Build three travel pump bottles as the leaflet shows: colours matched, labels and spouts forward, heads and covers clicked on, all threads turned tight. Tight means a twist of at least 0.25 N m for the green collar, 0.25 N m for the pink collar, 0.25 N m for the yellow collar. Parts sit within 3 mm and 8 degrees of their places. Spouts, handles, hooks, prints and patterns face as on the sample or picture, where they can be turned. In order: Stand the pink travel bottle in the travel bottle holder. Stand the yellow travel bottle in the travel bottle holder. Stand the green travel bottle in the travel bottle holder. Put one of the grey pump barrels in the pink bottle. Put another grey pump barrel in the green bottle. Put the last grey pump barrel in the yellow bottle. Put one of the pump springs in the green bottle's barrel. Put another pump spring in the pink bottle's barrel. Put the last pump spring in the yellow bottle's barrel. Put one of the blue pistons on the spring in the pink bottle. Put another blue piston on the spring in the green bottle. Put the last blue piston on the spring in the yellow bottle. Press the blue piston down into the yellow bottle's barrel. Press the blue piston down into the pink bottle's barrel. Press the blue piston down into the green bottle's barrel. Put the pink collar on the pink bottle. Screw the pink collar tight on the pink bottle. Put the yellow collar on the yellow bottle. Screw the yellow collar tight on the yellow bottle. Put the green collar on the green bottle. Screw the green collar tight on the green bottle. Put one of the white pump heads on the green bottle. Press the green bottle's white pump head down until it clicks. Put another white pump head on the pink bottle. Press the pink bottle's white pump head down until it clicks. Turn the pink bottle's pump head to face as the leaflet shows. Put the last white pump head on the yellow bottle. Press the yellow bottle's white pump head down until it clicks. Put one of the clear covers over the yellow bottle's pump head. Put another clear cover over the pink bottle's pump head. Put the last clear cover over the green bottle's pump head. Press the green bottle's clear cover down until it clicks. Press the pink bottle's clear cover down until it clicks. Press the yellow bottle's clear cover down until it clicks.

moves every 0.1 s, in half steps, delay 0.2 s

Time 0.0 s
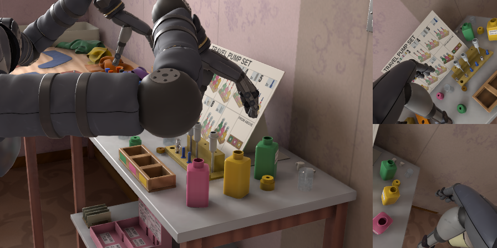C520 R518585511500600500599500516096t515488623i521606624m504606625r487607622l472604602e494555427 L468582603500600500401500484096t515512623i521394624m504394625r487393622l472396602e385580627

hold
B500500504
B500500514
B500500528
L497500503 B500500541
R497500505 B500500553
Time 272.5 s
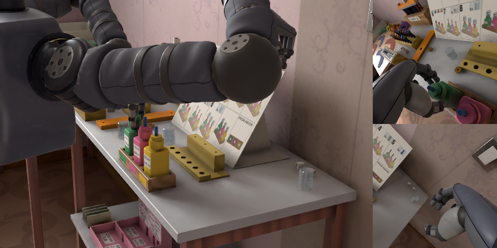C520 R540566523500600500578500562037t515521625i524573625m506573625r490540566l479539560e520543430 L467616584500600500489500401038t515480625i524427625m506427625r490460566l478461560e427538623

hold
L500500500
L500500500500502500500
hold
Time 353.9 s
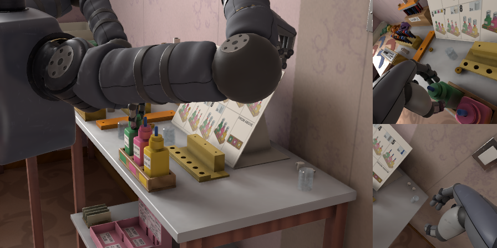C520 R540566523500600500578500562037t515521625i524573625m506573625r490540566l479539560e520543430 L467616584500600500489500401038t515480625i524427625m506427625r490460566l478461560e428538622

hold
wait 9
L500502500501500498500
hold
hold
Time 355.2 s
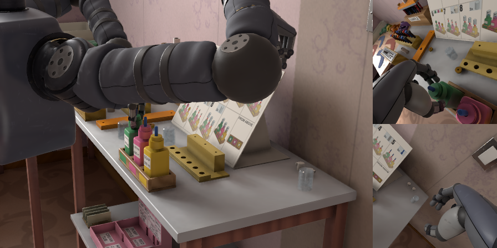C520 R540566523500600500578500562037t515521625i524573625m506573625r490540566l479539560e520543430 L467616584500600500489500401038t515480625i524427625m506427625r490460566l478461560e427538622

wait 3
L501500498500500502500
hold
L500498500
hold
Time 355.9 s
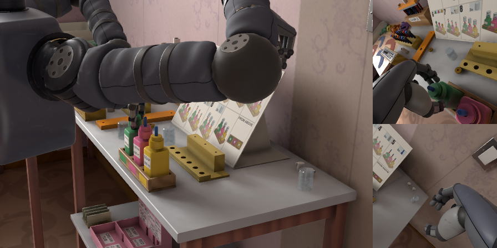C520 R540566523500600500578500562037t515521625i524573625m506573625r490540566l479539560e520543430 L467616584500600500489500401038t515480625i524427625m506427625r490460566l478461560e428538622

hold
hold
hold
hold
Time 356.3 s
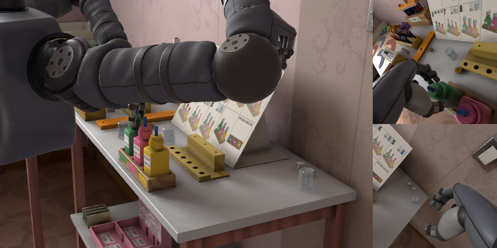C520 R540566523500600500578500562037t515521625i524573625m506573625r490540566l479539560e520543430 L467616584500600500489500401038t515480625i524427625m506427625r490460566l478461560e428538622

hold
L498502500
hold
L498500500498500500500
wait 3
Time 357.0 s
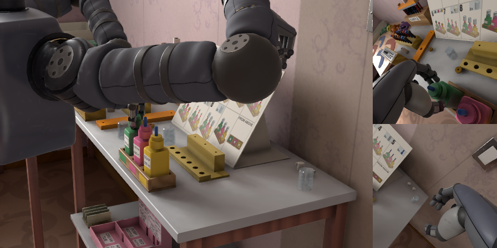C520 R540566523500600500578500562037t515521625i524573625m506573625r490540566l479539560e520543430 L467616584500600500489500401038t515480625i524427625m506427625r490460566l478461560e428538622

hold
hold
L502500500502500500500
hold
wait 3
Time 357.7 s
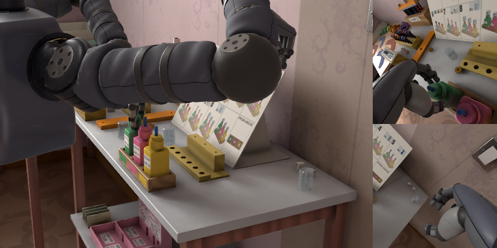C520 R540566523500600500578500562037t515521625i524573625m506573625r490540566l479539560e521543430 L467616584500600500489500401038t515480625i524427625m506427625r490460566l478461560e428538622

hold
L498498500
hold
L499500502498500499500
L500500502
L500500500500500500500
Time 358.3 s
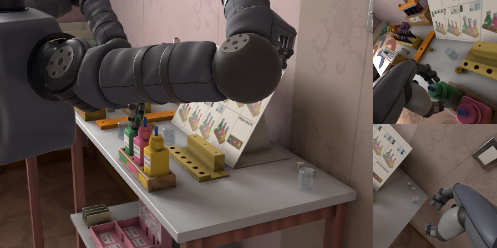C520 R540566523500600500578500562037t515521625i524573625m506573625r490540566l479539560e520543430 L467616584500600500489500401038t515480625i524427625m506427625r490460566l478461560e428538622

hold
hold
hold
hold
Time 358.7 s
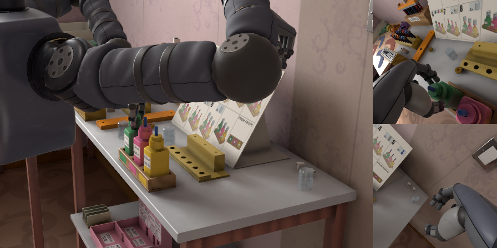C520 R540566523500600500578500562037t515521625i524573625m506573625r490540566l479539560e520543430 L467616584500600500489500401038t515480625i524427625m506427625r490460566l478461560e427538622

hold
L500500498
hold
hold
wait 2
